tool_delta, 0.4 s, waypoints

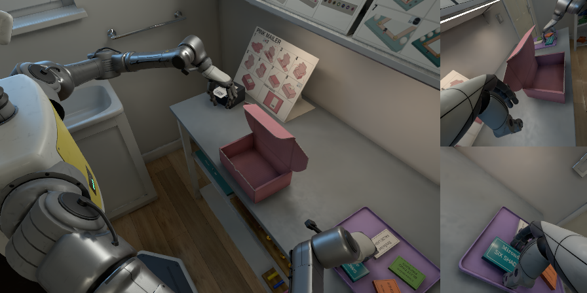R 312 816 340, 2 100 1, 91 -2 42, 60, tips 12 12 134, 25 88 135, 6 88 135, -11 89 132. L -40 657 887, -3 100 -8, -97 0 25, 32, tips 15 -26 134, 25 -75 135, 7 -75 136, -11 -75 131. Base. Camera 1637, -5 71 70, 100 7 0

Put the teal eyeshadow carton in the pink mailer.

R500500500500500500479t500501500i500496500m500496500r500492500 L500500500500500500501t500500500i500500500m500501500r500501500 B500500500
